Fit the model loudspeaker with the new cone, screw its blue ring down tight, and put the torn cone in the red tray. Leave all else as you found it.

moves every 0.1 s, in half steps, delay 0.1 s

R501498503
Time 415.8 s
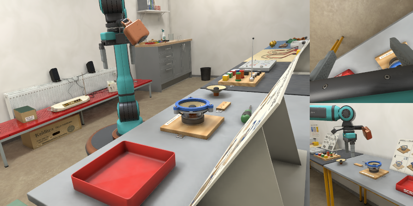C517 R466528475500600500582500557110

R510500499498496499500
R523504494497488498460
R550512483493476496460
R579520471491460492460
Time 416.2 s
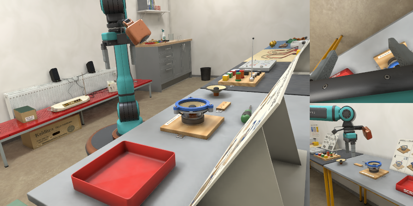C517 R468529475501600499580500560093

R607526461491448489471
R623530454490440486500
R632532453489436483500
R635534452489434483500
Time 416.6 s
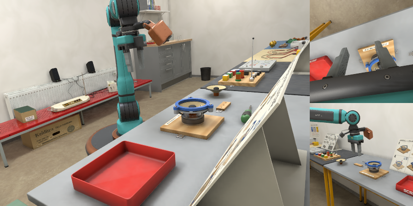C517 R488534467509599495555500583054

R636534453490434482500
R636532453492434480500
R635532455495434478500
R635532455497434479500
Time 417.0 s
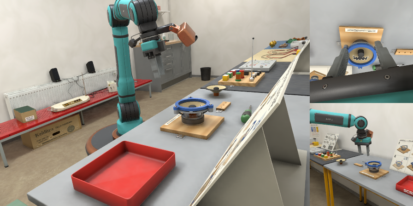C517 R510540459520598496520500598054

R636532458500434478500
R636534458502434479500
R635534459503434478500
R633532458504434479500
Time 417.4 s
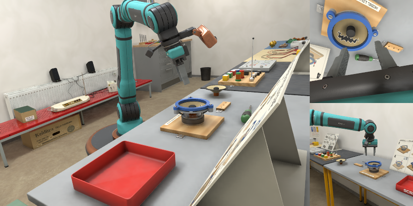C517 R532546451531595506482500598054

R632532460506436480500
R632532460508436481500
R631532462509434482500
R628532462511434483500
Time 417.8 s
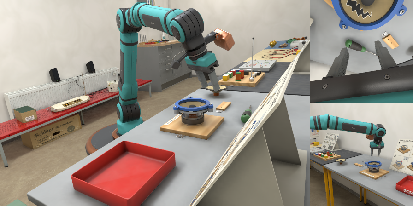C517 R554551444535591522447500585054

R619538466513436484500
R605548471514438486500
R585562484515444488500
R563570499513452492500
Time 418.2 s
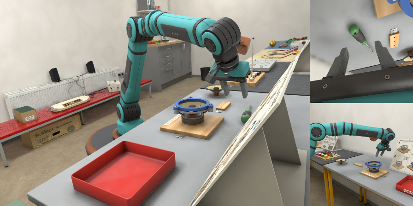C517 R572559439531586541420500560054

R539566509509466494500
R523552515505478496500
R510532514
R503516509
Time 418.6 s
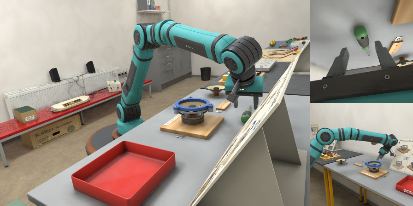C517 R578569440526583549411500546054

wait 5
R499496502
hold
hold
R499496502
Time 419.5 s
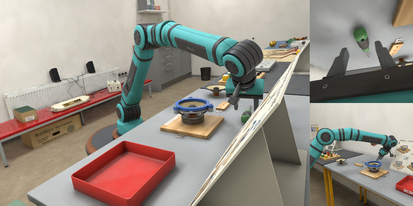C517 R578570441526583549411500546054

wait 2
R499502504
R502510508
R506522516500498500500
R509532523
R511542527
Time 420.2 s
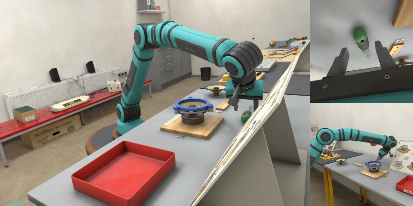C517 R578572442526583549411500546054

R512546529
R513542528
R511536527
R508524520
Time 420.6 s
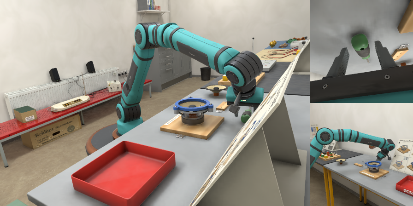C517 R581580446525583550411500546054

R504514512
R501504506
hold
hold
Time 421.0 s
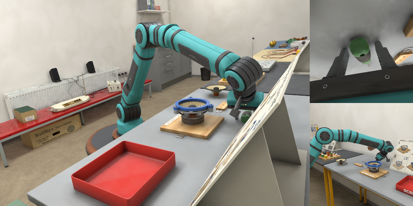C517 R581583448525583550411500546054

R499496502500500500460
R499496502500500500460
R499498502500500500461
hold
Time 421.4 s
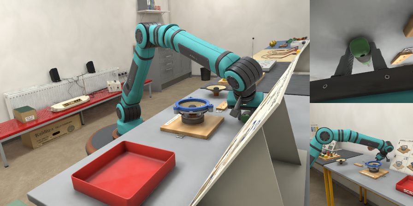C517 R581583448525583550411500546032

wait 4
R499490502
R499480502
R498460499492500504500
R496442492483500508500
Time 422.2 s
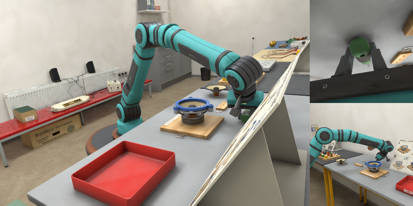C517 R581581448525584549411500546032

R493422488467500517500
R491410485454500522500
R493404488444500527500
R496402495439500531500
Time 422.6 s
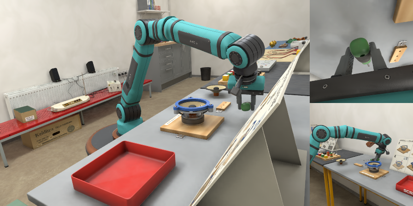C517 R580567446515595529411500546032

R499406502436500532500
R503410509436500532500
R508418517436498532500
R512424525436498532500
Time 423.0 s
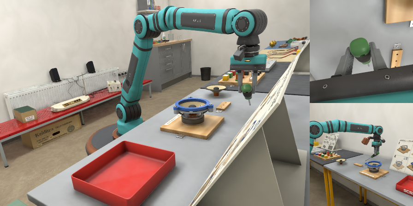C517 R580553446496600493411500546032

R517432533436500532500
R518440538436500532500
R521448545436500532500
R521460548436500532500
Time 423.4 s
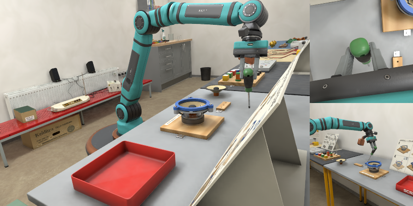C517 R583543452478588458411500546032

R523472549440498530500
R522486546447498525500
R516502534462498518500
R509512523475500512500
